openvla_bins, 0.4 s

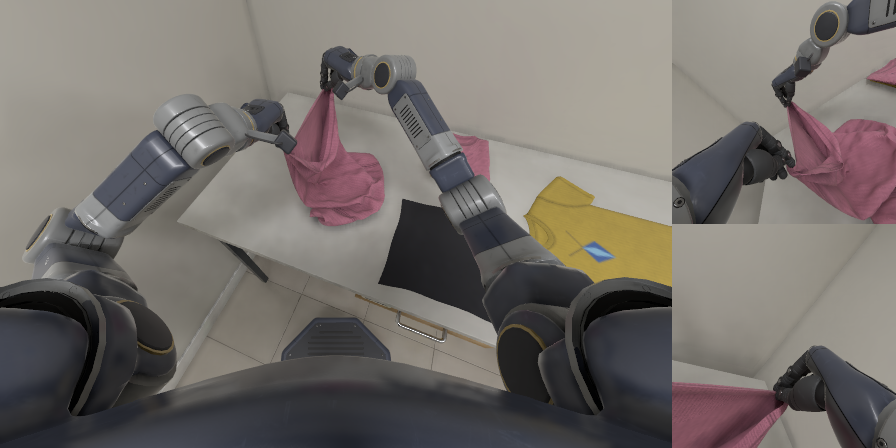R -29 -383 618, -36 2 93, -51 -84 -18, 0, tips 13 43 125, 21 49 125, 6 52 126, -12 47 122, -28 49 109. L -120 -185 504, 8 18 98, -22 96 -16, 0, tips 14 -61 119, 23 -50 126, 5 -41 122, -12 -47 122, -28 -49 109. Base. Head 0 60. Camera 1409, 0 -50 -87

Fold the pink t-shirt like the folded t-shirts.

149 133 125 128 130 132 0 128 128 128 128 128 128 128 128 128 128 128 128 128 128 128 144 131 127 128 130 132 0 128 128 128 128 128 128 128 128 128 128 128 128 128 128 128 133 133 133 128 128
